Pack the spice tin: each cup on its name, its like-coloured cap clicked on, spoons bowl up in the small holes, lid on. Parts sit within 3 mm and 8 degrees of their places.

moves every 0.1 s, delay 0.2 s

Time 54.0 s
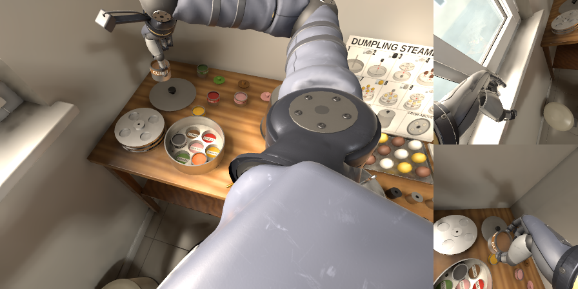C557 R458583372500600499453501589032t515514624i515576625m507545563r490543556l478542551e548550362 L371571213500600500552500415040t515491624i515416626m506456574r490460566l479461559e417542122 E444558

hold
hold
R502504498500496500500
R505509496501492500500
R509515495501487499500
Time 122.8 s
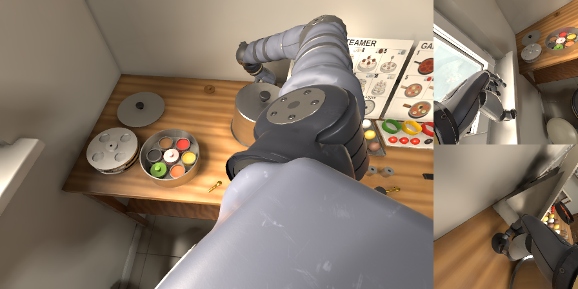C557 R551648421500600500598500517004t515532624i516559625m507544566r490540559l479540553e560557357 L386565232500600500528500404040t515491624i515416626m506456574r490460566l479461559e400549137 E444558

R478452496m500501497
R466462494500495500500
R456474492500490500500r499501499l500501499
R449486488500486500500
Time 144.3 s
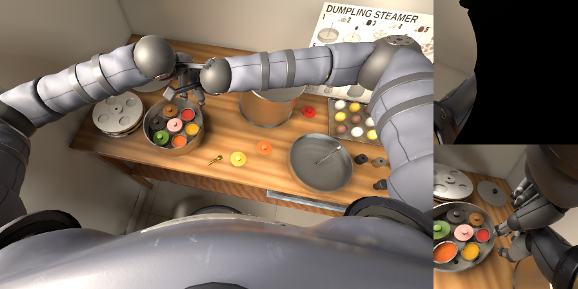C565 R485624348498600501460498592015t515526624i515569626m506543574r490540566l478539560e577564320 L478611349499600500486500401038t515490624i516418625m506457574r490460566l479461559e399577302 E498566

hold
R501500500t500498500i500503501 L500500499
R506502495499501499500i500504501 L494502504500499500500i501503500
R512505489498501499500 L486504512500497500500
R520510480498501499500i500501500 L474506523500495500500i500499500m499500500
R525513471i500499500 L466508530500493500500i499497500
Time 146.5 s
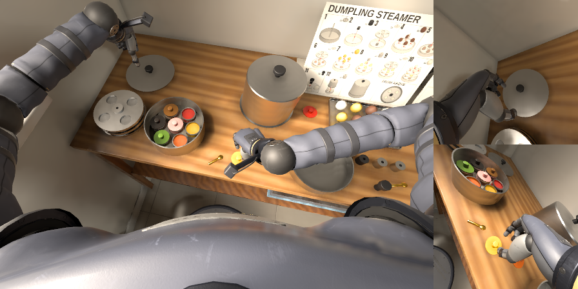C565 R519644310501600500462501592017t515524624i515570626m506543574r490540566l478539560e606576299 L429623394501600500521499402039t515490624i515416625m506457574r490460566l479461559e394574300 E498566

R500518500
R500520500e496507499
R500517499
R500512500t500504500i500495500
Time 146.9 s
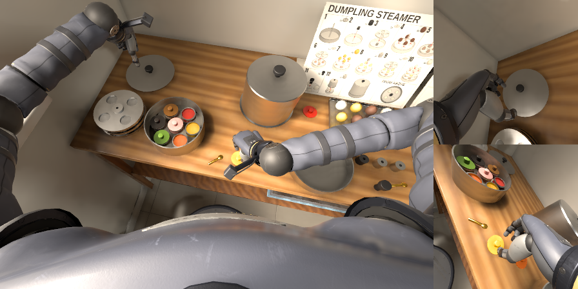C565 R519650310501600499462501592017t515524624i515570626m506543574r490540566l478539560e605579299 L429623394500600500521500402039t515490624i515416625m506457574r490460566l479461559e394574300 E498566

R500508500i500494500
R500504499t500504500i500494500
R500501500t500504500i500494500
Rt500504500i501494500
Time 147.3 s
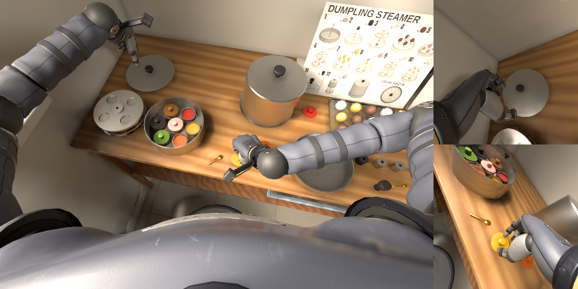C565 R519655310501600500462501592012t515527624i515565626m506543574r490540566l478539560e604581298 L429623394500600500521500402039t515490624i515416625m506457574r490460566l479461559e394574300 E498566

Rt500504500i501494500
Rt500504500i501493500
R500498500t500504499i500494498r500500499
R500490500t501510497i502489496m500500498r500500497l501501498
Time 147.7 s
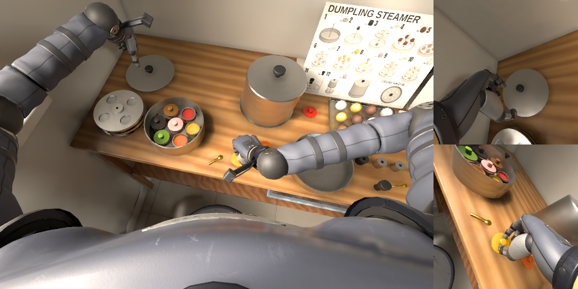C565 R519655310501600500462501592006t515530625i516560626m506543574r490540566l478539560e604581298 L429623394500600500521500402039t515490624i515416625m506457574r490460566l479461559e394574300 E498566

R499480500500501500500t502517494i503484493m500500497
R496467502t502518494r500500497l501501497e499486509
R491459506500501500500t501518494i502483493m500500497r500500497l501500497e494482515
R481459512500502500500m500500497e485484521
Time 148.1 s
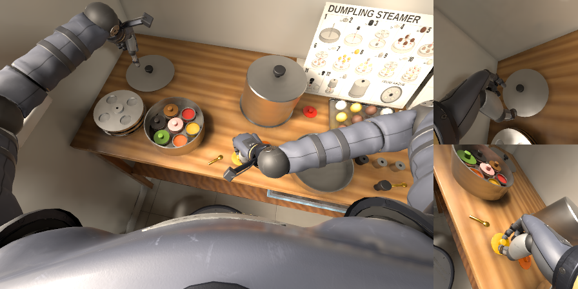C565 R518649310501600499463501593004t515531624i517558626m506543572r490540564l479540558e605578300 L429623394500600500521500402039t515490624i515416625m506457574r490460566l479461559e394574300 E498566

R472464517t502517495m500500497r500500497l500500498
R465474522500502499500m500500497r500500497l500500498
R461484525
R458493526500501500500m500500497r500501497l500501498e459499521
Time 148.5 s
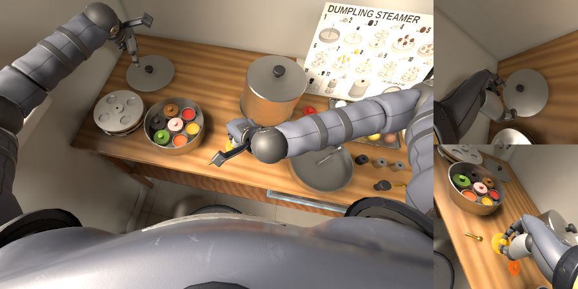C565 R509633316501600500465500594004t515532624i516558625m506544568r490540561l479540555e595573310 L429624394500600500521500402039t515490624i515416625m506457574r490460566l479461559e394574300 E498566

R457498527500502500500e458500518
R458504527500502500500m500500497l500501498e458504513
R459508526e461505509
R467516521501501501500m500501498r500501499l500501498e467508504
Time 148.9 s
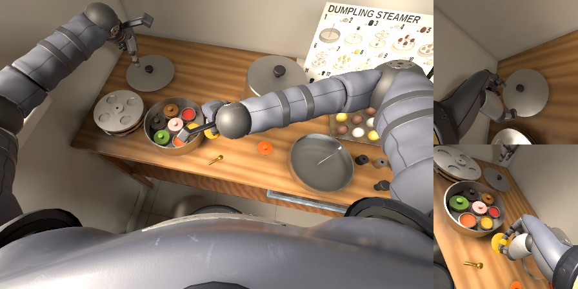C565 R491631328502600499467501594004t515532624i516558625m506544565r490541558l478541553e577573317 L429624394500600500521500402039t515490624i515416625m506457574r490460566l479461559e394574300 E498566

R476522515501502501500
R489523507
R498518502r500501499
R501511500
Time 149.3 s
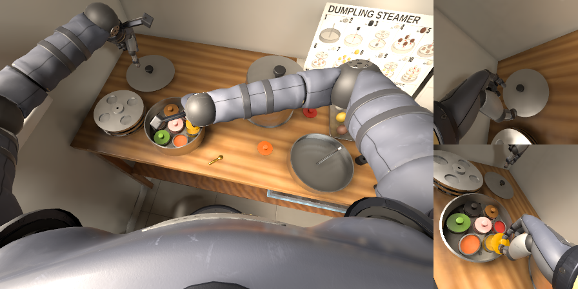C565 R478638336501600499469501595005t515532624i516558625m506545563r490542557l478542551e566577318 L429624394500600500521500402039t515490624i515416625m506457574r490460566l479461559e394574300 E498566

hold
hold
hold
R500503499
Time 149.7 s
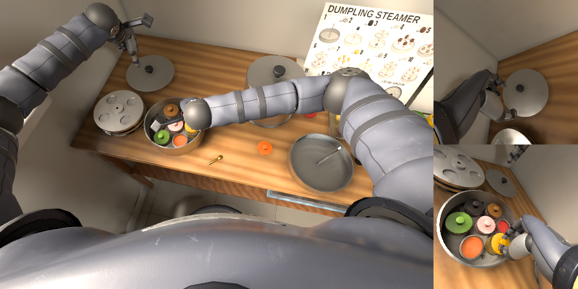C565 R478642337501600500469500595005t515532624i516558625m506545563r490542556l478542551e565579317 L429624394500600500521500402039t515490624i515416625m506457574r490460566l479461559e394574300 E498566

R500506498
R500508499
R500509500
R500509500
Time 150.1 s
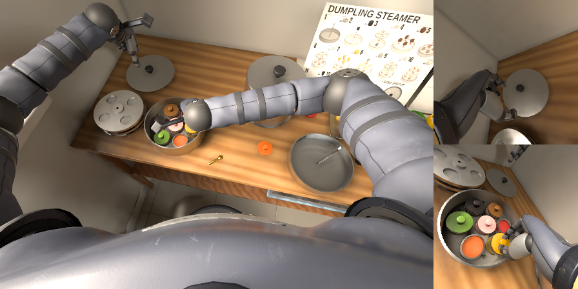C565 R478644336501600500469500595005t515532624i516558625m506545563r490542556l478542551e565580317 L429624394500600500521500402039t515490624i515416625m506457574r490460566l479461559e394574300 E498566

R500508500
R501507499
R501509499
hold
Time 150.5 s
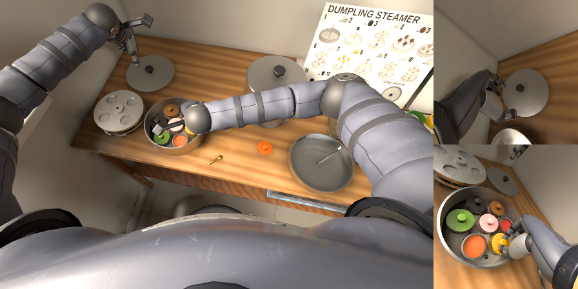C565 R478646337501600500469500595005t515531624i516558625m506545563r490542556l478542551e565582316 L429624394500600500521500402039t515490624i515416625m506457574r490460566l479461559e394574300 E498566

Re498500501
hold
hold
R501512499
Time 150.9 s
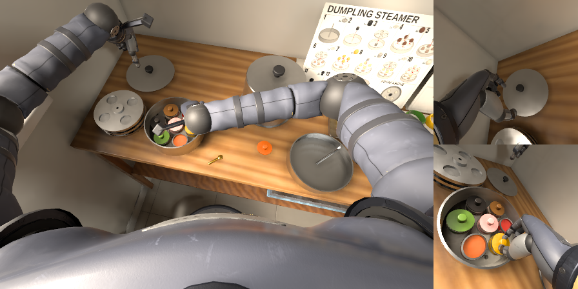C565 R477646337500600501469499595005t515531624i516558625m506545563r490542556l478542551e564581317 L429623394500600500521500402039t515490624i515416625m506457574r490460566l479461559e394574300 E498566

R501514499
hold
hold
L499502503500500500500
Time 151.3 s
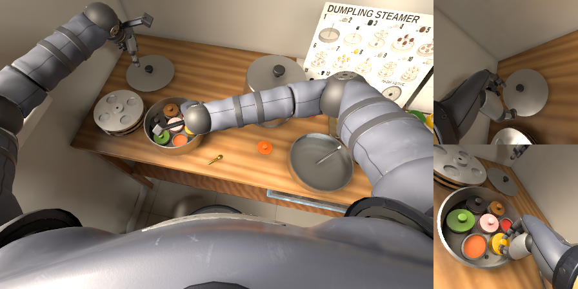C565 R477646337500600501469499595005t515531624i516558625m506545563r490542556l478542551e564581317 L429623395500600500521500402039t515490624i515416625m506457574r490460566l479461559e394574301 E498566

hold
R502512500t501513496i502487495 L499501502
R502506500t501504499i501495499
R501500500t500499500i500501500
R501497500t500498500i500502500
R502495499t500497500i500503500
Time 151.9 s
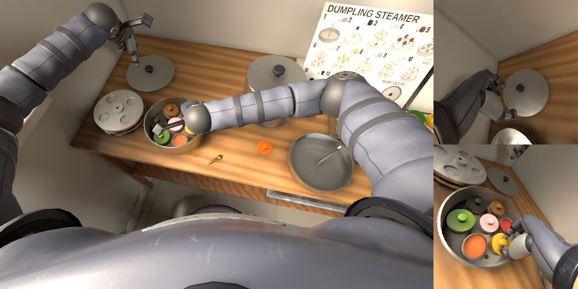C565 R478646337500600500469500595005t515531624i516558625m506545563r490542556l478542551e565581317 L429623395500600500521500402039t515490624i515416625m506457574r490460566l479461559e394574300 E498566

R504485499t500496500i499504500
R508477498i499506500m500500502r500499502l500499501
R522477494500501500500t500496500i499507500m500499505r500497503l501498505e521486502
R537482491499502500500i500506500m500499504r500498506l500499504e535486498
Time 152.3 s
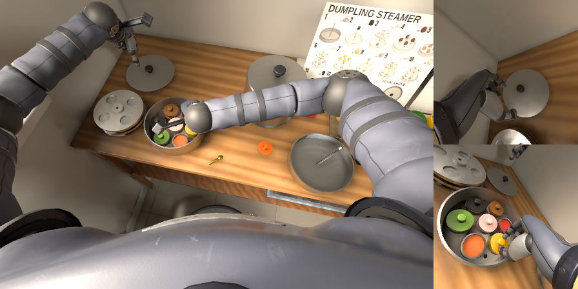C565 R479641336501600500469500595012t515527624i515562625m506545563r490542556l478542551e567578317 L429623394500600500521500402039t515490624i515416625m506457574r490460566l479461559e394574300 E498566

R547488489499502500500t500499500m500499507r500499504l501498504e544489492
R551492488500502500500r500500503l500499505e547491487
R552496488500502500500m500500505r500500502l501499504e549491483
R551498487500502500500r500500502e549491478
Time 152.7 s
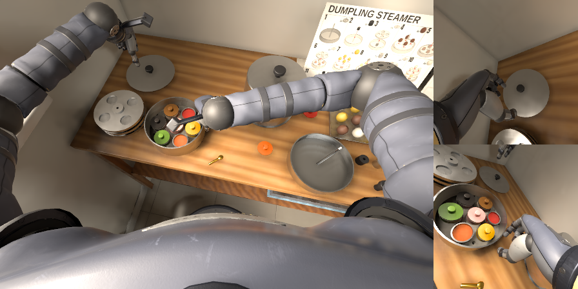C565 R495635332501600499472501596017t514524624i515569625m506543570r490540561l478539555e585573314 L429624394500600500521500402039t515490624i515416625m506457574r490460566l479461559e394574299 E498566

R551500487500502500500m500500502r500500502e548491473
R551502488499502499500r500500502l500500501e547489470
R552504488499502499500r500500502e546487466
R551507488500502500500e543488461
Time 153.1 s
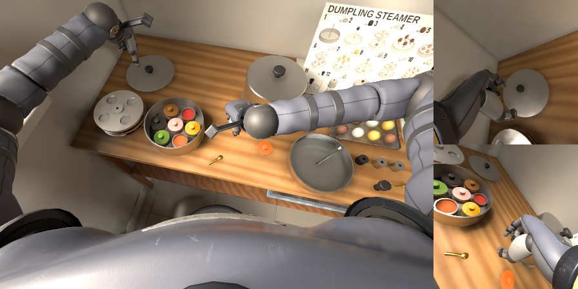C565 R517634326500600500475500597017t514524624i515569626m507543573r490540564l479539559e606569303 L429624394500600500521500402039t515490624i515416625m506457574r490460566l479461559e394574300 E498566

R546513488500502500500r500500501e537491461
R539518490500502500500e527494466
R524520494
R509520498
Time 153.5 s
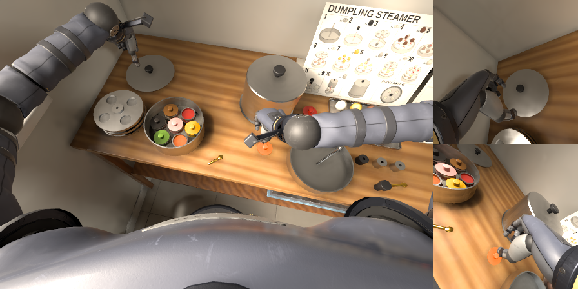C565 R538638321501600500478501597017t514524624i515569626m507543574r490540565l479539560e622565287 L429623394500600500521500402039t515490624i515416625m506457574r490460566l479461559e394574300 E498566

R502513500
R500505500
hold
hold
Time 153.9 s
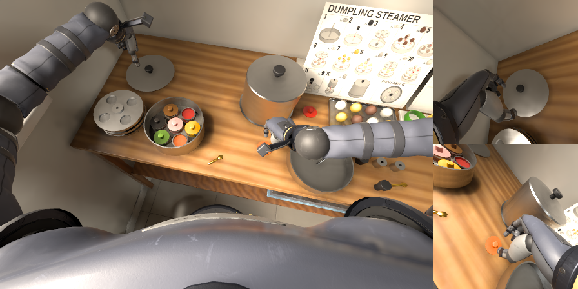C565 R542644320501600500478501598017t514524624i515569626m507543574r490540566l479539560e623566284 L429623394500600500521500402039t515490624i515416625m506457574r490460566l479461559e394574300 E498566

R499506500
R499513500
R499518500
R499519500
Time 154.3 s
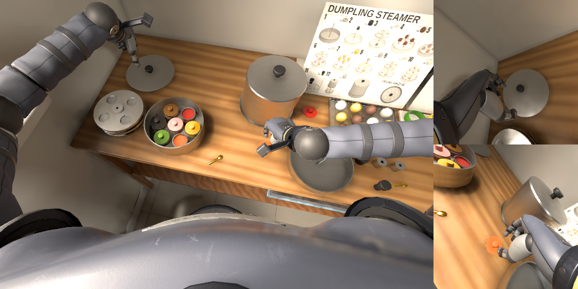C565 R542646320501600500478500598017t514524624i515569626m507543574r490540566l479539560e622568285 L429623394500600500521500402039t515490624i515416625m506457574r490460566l479461559e394574300 E498566

R500517499
R500512499t501504500i500495500
R500507500t501505500
R500504501i500495500
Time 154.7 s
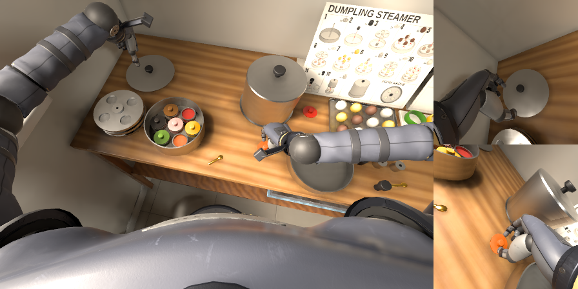C565 R542654320501600500478501598017t514525624i515569626m507543574r490540566l479539560e620572285 L429623394500600500521500402039t515490624i515416625m506457574r490460566l479461559e394574300 E498566

Rt500504500i500494500
Rt500504500i500494500
Ri501494500
Rt500504500i501494500
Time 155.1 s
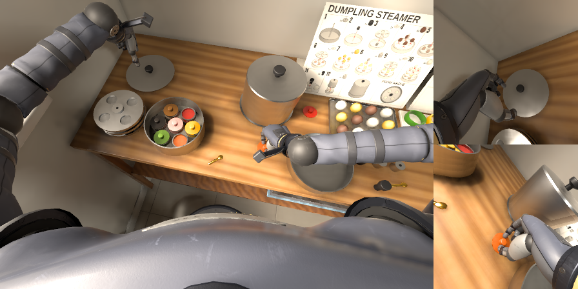C565 R542655320501600500478500598008t515530624i515563626m507543574r490540566l479539560e620572285 L429623394500600500521500402039t515490624i515416625m506457574r490460566l479461559e394574300 E498566

R500498499t500503499i501495498
R500489499500498500500t500509497i501490496m500500498r500501498l500501498e502492501
R498478500500495500500t501515495i502486494m500500497r500500497l501500497e505485501
R492467501500490500500t501516495i502486495l501501497e506480502
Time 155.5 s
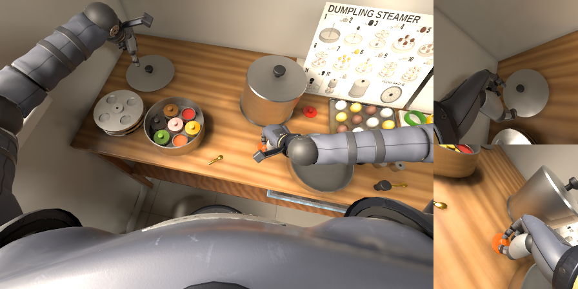C565 R542655320501600500478500598005t515531625i516560626m507543574r490540566l479539560e620572285 L429623394500600500521500402039t515490624i515416625m506457574r490460566l479461559e394574300 E498566

R484460501499485500500t502516495i502485495m500500497r500500497l501501497e504477506
R473461501499482500500t502516495m500500497r500500497e496481515
R463467501500481500500m500500497l500500498e487487524
R456476502500481500500t503517495i503484494m500500497r499500497l500500498e477492532
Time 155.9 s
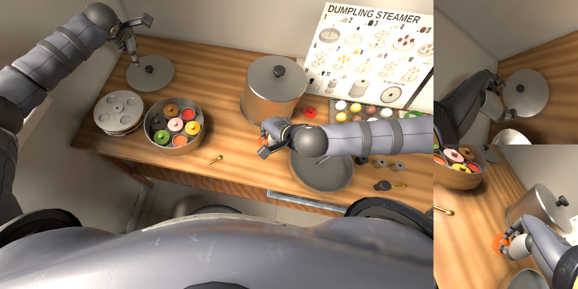C565 R539642320501600499465501594004t515532624i516559625m507543571r491540562l479540556e622564286 L429623394500600500521500402039t515490624i515416625m506457574r490460566l479461559e394574300 E498566

R452484503500481500500m500500497l500500498e470494536
R449491503500481500500m500500497r500501497l500501498e465497537
R448495502500481501500m500500497r500501498l500501498e461499534
R449498502500482501500e459499531
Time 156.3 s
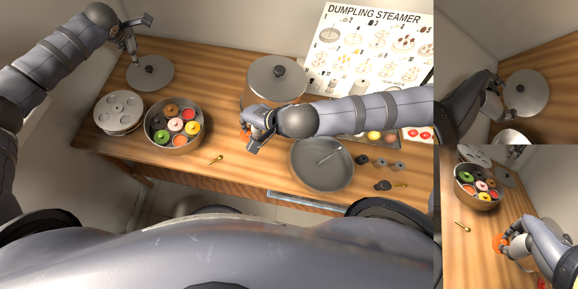C565 R518631321501600500437501578004t516532624i516559626m507544567r490540559l479540553e609560303 L429623394500600500521500402039t515490624i515416625m506457574r490460566l479461559e394574300 E498566

R449499502500482500500e457497529
R449501502500481500500m500501498r500501499l500501499e456496526
R449502503500481501500e454493523
R449505502500481501500e452493520
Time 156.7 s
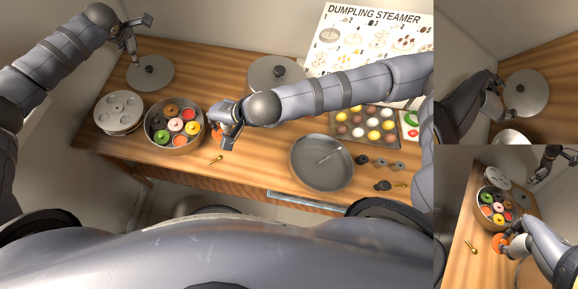C565 R496630322501600500418501557004t516532624i516559626m507544564r490541557l478541552e590559316 L429623394500600500521500402039t515490624i515416625m506457574r490460566l479461559e394574300 E498566

R451508502500482501500r499502499e451494516
R458514501500483500500
R467519502500485500500
R481521501500491501500
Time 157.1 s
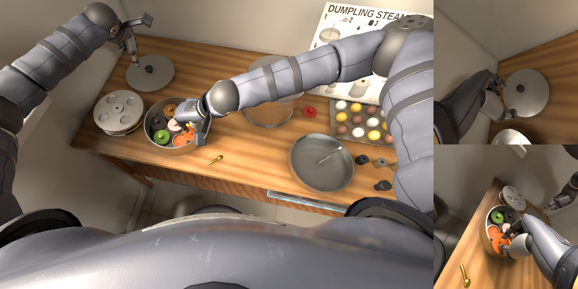C565 R474633324501600500405501532004t516532624i516559626m507545563r490543556l478542551e570556324 L429623394500600500521500402039t515490624i515416625m506457574r490460566l479461559e394574300 E498566

R494519500
R501511499500499501500
hold
hold
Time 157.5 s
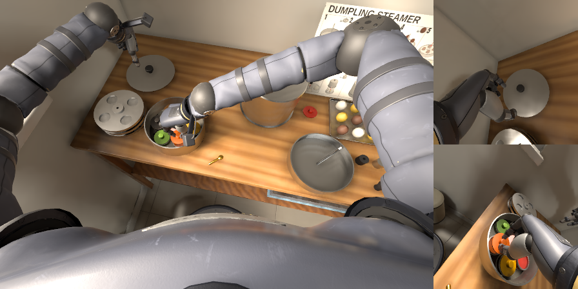C565 R467641324501600500402501521004t516532624i516559626m507545563r490543556l478542551e563559324 L429624394500600500521500402039t515490624i515416625m506457574r490460566l479461559e394574300 E498566

hold
R499503499
R499507498
R499509499
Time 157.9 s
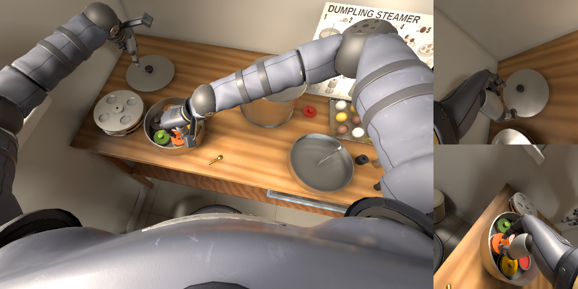C565 R467642324501600500402501521004t516532624i516559626m507545563r490543556l478542551e563560324 L429623394500600500521500402039t515490624i515416625m506457574r490460566l479461559e394574300 E498566

R500509500
R500509500
R500508500
R500507500
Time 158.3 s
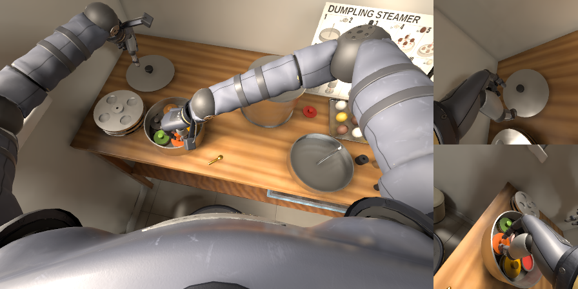C565 R467645324501600500402501521004t516532624i516559626m507545563r490543556l478542551e563563323 L429623394500600500521500402039t515490624i515416625m506457574r490460566l479461559e394574300 E498566

R501509500
R501509500
Rt501517495
hold
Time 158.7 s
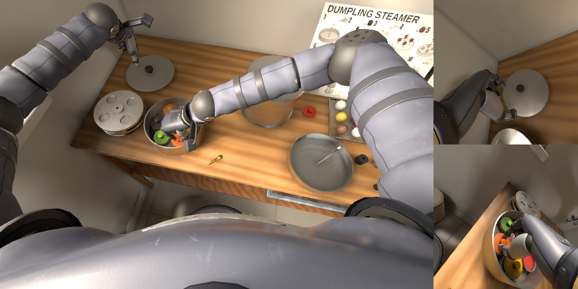C565 R466646324500600500402500521004t516532624i516558625m507545563r490543556l478542551e562563324 L429623395500600500521500402039t515490624i515416625m506457574r490460566l479461559e394574300 E498566

hold
R501504500t501509497i501492497
R501500500t501500500i500499500
R500498501t500498500i500501500
R501495500t500497500i500502500
R504485500t500497500i500503500
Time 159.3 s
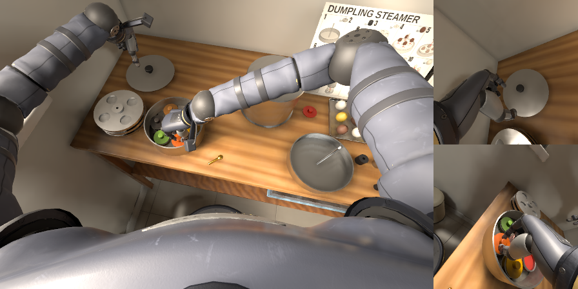C565 R467646323501600500402501521006t516531624i516559626m507545563r490543556l478542551e563563323 L429624394500600500521500402039t515490624i515416625m506457574r490460566l479461559e394574300 E498566

R510476499500501500500t500501500i500499500e512482502
R526476498501504500500t500495500i500508500m500500502r500499502l500499501e528483499
R542481496500508500500t500496500i499508500m500497504r501496503l501498505
R553488495500511500500m500499507r500499505l500499503
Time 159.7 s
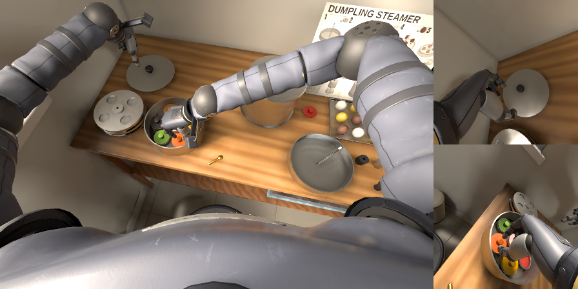C565 R470639323501600500402501522009t516529624i516561626m507545563r490543556l478542551e569557323 L429624394500600500521500402039t515490624i515416625m506457574r490460566l479461559e394574300 E498566

R556493495500513500500r500499503l501498505
R557497494499515499500m499500506r500501505l501499504
R556498494499515499500m499500505r500499505e553501471
R555499494500514499500r500499505l501499502e551499467
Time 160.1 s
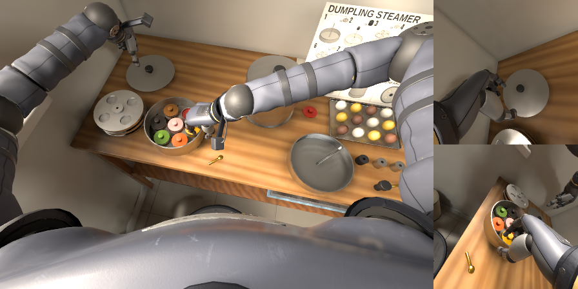C565 R489634321500600500407500536017t515525624i515569626m507543569r490541560l478540555e587558318 L429623394500600500521500402039t515490624i515416625m506457574r490460566l479461559e394574300 E498566

R555501494500514500500r500500502l500500502e549498462
R556501494500515500500m500501501r500500501e545496458
R557500495500515500500
R556500495500515499500
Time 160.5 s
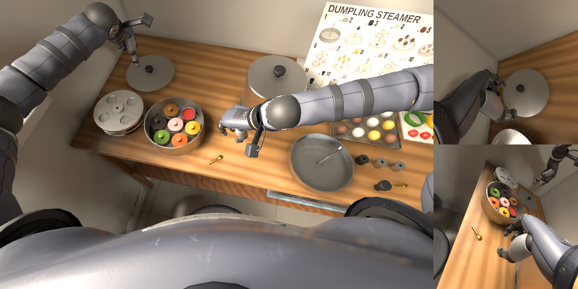C565 R517634319500600500419500558017t515524624i515570626m506543573r490540565l479539559e615557298 L429623394500600500521500402039t515490624i515416625m506457574r490460566l479461559e394574300 E498566

R556500496500515499500
R556500499500515499500
R556500502499514500500
R555500508499514500500
